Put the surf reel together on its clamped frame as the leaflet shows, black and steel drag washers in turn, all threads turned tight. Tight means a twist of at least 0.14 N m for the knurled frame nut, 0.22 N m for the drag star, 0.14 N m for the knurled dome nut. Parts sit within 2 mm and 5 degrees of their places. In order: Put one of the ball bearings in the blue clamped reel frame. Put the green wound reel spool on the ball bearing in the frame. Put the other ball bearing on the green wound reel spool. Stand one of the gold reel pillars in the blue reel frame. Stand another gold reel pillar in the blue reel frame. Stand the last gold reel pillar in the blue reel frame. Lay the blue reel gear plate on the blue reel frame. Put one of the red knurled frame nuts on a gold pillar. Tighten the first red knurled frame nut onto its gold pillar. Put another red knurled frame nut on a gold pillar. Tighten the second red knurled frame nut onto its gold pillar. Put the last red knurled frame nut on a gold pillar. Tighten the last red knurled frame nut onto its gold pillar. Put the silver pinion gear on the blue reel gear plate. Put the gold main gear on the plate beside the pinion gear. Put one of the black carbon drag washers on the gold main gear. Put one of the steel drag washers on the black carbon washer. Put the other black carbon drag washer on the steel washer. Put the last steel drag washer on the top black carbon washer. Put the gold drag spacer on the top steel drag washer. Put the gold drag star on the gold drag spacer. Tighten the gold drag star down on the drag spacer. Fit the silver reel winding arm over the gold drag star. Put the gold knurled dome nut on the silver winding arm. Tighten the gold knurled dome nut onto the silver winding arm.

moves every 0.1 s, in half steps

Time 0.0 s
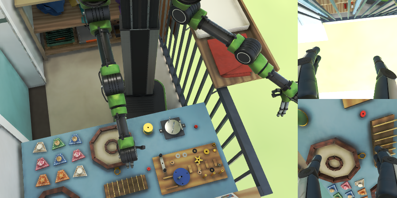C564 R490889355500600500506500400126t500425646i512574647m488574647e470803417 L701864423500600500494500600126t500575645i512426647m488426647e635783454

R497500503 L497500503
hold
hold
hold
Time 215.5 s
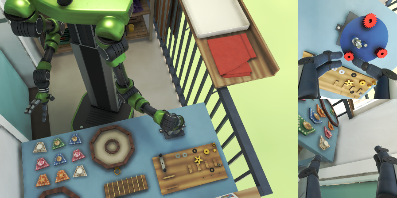C564 R355883408479514403471405492126t500425646i512574647m488574647e370853546 L554896393499600500580501560021t500520629i512481631m488481631e485871440

L493500513500468497500
L493502513498472496500
hold
hold
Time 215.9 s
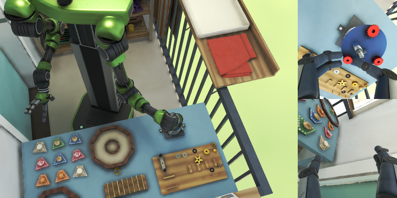C564 R355883408479514403471405492126t500425646i512574647m488574647e370853546 L553896395501600499570500571021t500520629i512481631m488481631e485872441

hold
hold
hold
Lt500495500i500505500m500505500
hold
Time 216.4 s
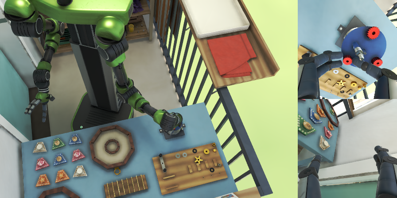C564 R355883408479514403471405492126t500425646i512574647m488574647e370853546 L553896395501600499569500572018t500518630i512483631m488483631e485872441

Lt500495500i500505500m500505500
Lt500501500i500505500m500505500
Li500505500m500505500
Li500505500m500501499
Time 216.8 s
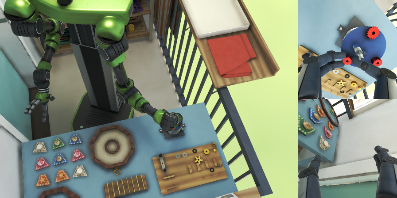C564 R355883408479514403471405492126t500425646i512574647m488574647e370853546 L553896395501600499569500572013t500518630i512489631m488488631e485872441

Li500505500m500500499
Lt500498499i500500499m500501499
Lt500491495i500504497m500507497
Lt500486491i500508494m500511494
L500500500500508500500t500488493i500508495m500510495
L500500500500522500500t500488492i500509495m500511494
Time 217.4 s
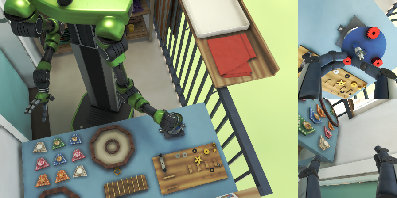C564 R355883408479514403471405492126t500425646i512574647m488574647e370853546 L553896395501600499570500572010t500516628i512491630m488488630e484872441

L500500500500538500500t500488493m500512494
L500500500500546500500
L501500501501550499500t500487492i500510494
L501500501501552499500t500485491i500512493m500512493
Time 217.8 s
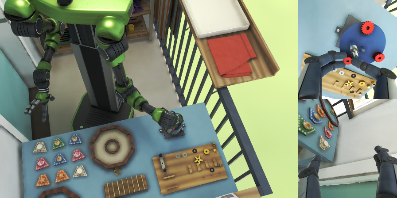C564 R355883408479514403471405492126t500425646i512574647m488574647e370853546 L553896395500600499584501555009t500516628i512490630m488490630e482872443

L500500503501552499500t500485490m500512492
L500500503500552497500t500484489i500514491m500514491
L499500501499552499500
L499500501499552499500
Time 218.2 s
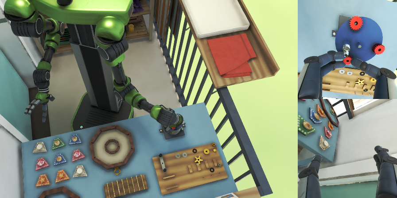C564 R355883408479514403471405492126t500425646i512574647m488574647e370853546 L553896395500600499596500529009t500516628i512489630m488490630e479873446

L500500500501552499500
L501500501500552497500
L501500501500552497500
L501500501500552497500
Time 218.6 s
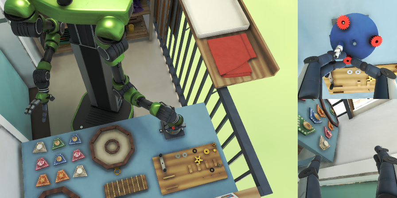C564 R355883408479514403471405492126t500425646i512574647m488574647e370853546 L553896395499600499600501502009t500515628i512489630m488490630e477873449

L501500501500544497500
L500500500499530499500t500485491i500516491
hold
hold
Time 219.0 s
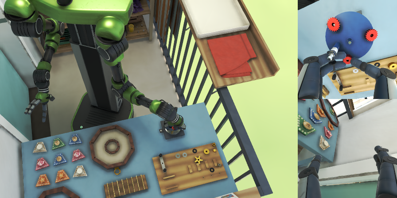C564 R355883408479514403471405492126t500425646i512574647m488574647e370853546 L553896395499600499598500483009t500515627i512488631m488491631e476874451

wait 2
Lt500489494i500513493m500510493
Lt500496498i500505498m500504498
Lt500501500i500499500m500499500
Lt500502500i500498500m500498500
Lt500503500i500497500m500496500
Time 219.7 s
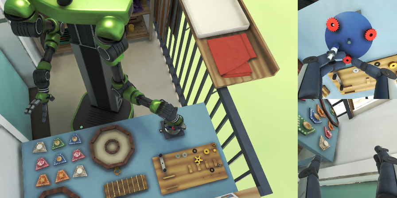C564 R355883408479514403471405492126t500425646i512574647m488574647e370852546 L553896395500600498598500482011t500517628i512487631m488490631e476874451

L499502501t500503500i500496500m500496500
Lt500503500
Li500496500m500494500
Lt500499501
